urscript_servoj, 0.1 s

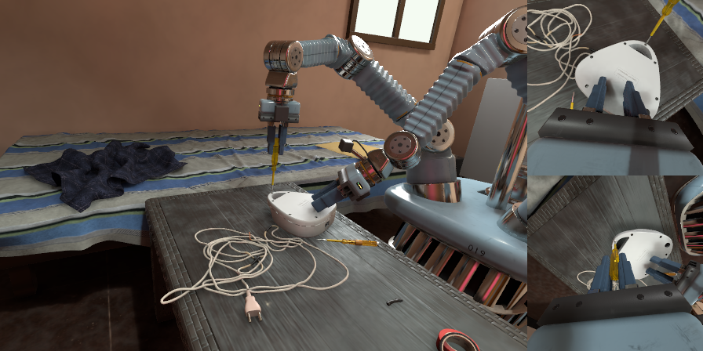R joints 25 38 44 78 -45 82 -46, 583 -254 569, 1 0 -100, -94 34 -1, 16. L joints -70 54 -42 118 149 23 41, 519 -134 463, 60 -44 -66, -59 -81 0, 33. Torso joints 155. Camera 964 404 763, -44 -83 -33, -89 45 6
servoj([0.4292, 0.6560, 0.7685, 1.3609, -0.7891, 1.4302, -0.8052]) # right
rq_move(211) # right
servoj([-1.2138, 0.9356, -0.7361, 2.0668, 2.5977, 0.4016, 0.7226]) # left
rq_move(166) # left
set_torso([0.155])

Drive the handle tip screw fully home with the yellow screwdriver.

servoj([0.3974, 0.6398, 0.7051, 1.3663, -0.7541, 1.4046, -0.5230]) # right
rq_move(255) # right
servoj([-1.2087, 0.9391, -0.7307, 2.0638, 2.5935, 0.3961, 0.7246]) # left
